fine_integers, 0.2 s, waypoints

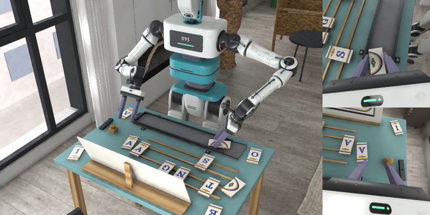R 518 -162 86, 56 0 -83, 0 -100 0, 70. L 393 314 28, 18 -48 -86, -94 -34 0, 54. Base. Camera 1787 922 1168, -71 -47 -52, -54 84 -4
51791,-16246,8598,-29979,46,-9261,7006,39347,31440,2754,22590,-15947,6292,5418,0,0,0

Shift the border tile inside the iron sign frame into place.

51781,-16252,8605,-29976,45,-9264,7006,39329,31634,4513,22794,-15721,6351,4520,-4,-13,-1
